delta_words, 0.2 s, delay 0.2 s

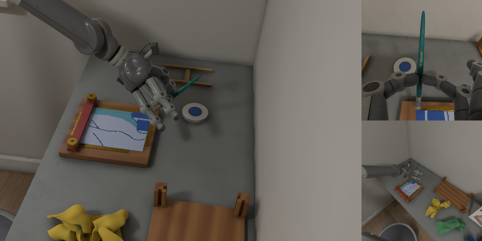R 23 797 921, 78 61 -12, -12 -4 -99, 4, tips 0 -18 158, 30 100 174, 0 10 160, -30 100 174. Base. Camera 905, 4 69 72, 100 -6 0

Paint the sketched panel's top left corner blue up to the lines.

R right 6 up 6 away 2 close 4t500503498i500500500m500495497r500500500 B500500500
